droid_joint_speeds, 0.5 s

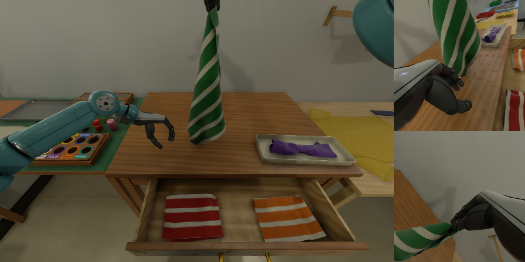R joints 134 -2 -79 50 61 -93 37, 628 -33 1299, 28 -26 -92, 96 8 27, 0, tips 14 46 125, 21 51 126, 2 48 126. L joints 76 43 -63 93 93 -61 8, 540 114 928, -28 -32 -90, -76 65 0, 35, tips 15 -22 124, 21 -72 125, 4 -72 126. Torso joints 246. Base. Head 0 42. Camera 177 0 1307, 74 0 -67, 0 -100 0

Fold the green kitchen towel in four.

[0.08, -0.07, -0.19, -0.07, 0.03, -0.10, 0.41, 1.00, 0.000, 0.000, 0.000, 0.000, 0.000, 0.000, 0.000, 0.000, 0.000, 0.00, 0.00, 0.00, 0.00, 0.00, 0.00, 0.00, 0.63, 0.000, 0.000, 0.000, 0.000, 0.000, 0.000, 0.000, 0.000, 0.000, 0.000, 0.000, 0.000, 0.000, 0.00, 0.00]
